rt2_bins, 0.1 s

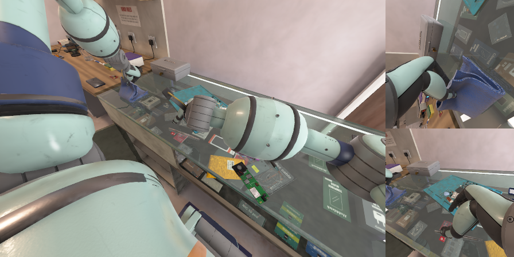R 374 314 97, -10 63 -77, 99 15 -1, 26, tips 15 18 124, 15 75 125, 6 44 75, -10 40 66. L 440 735 77, -13 64 -76, -99 0 17, 0, tips 16 -36 126, 17 -53 126, 7 -45 63, -10 -43 56. Camera 112 49 415, 55 42 -72, 60 -80 -1

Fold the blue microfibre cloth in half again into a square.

0 128 128 128 128 128 128 185 128 128 128 128 128 128 128 128 128 128 128 128 133 128 124 127 138 128 255 128 128 128 128 128 128 128 128 128 128 128 128
